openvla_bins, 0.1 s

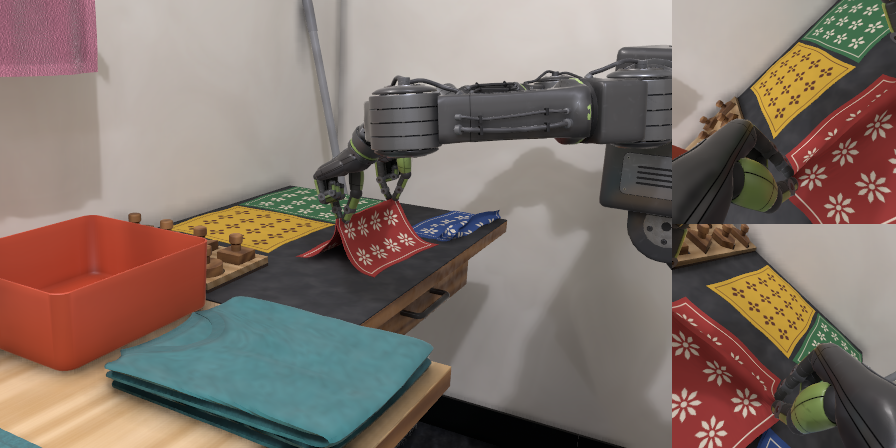R 116 -62 1511, -3 96 26, -91 -14 38, 0, tips 14 38 124, 17 51 124, 7 45 63, -10 43 56, -22 42 51. L 9 -16 1339, -2 96 27, 79 18 -58, 0, tips 16 -37 124, 17 -51 124, 7 -45 63, -10 -43 56, -22 -42 51. Base. Camera 1201, 2 -96 -27

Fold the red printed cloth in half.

126 122 127 128 128 128 0 128 128 128 128 128 128 128 128 128 128 128 128 128 128 128 127 122 127 128 128 128 0 128 128 128 128 128 128 128 128 128 128 128 128 128 128 128 128 128 128
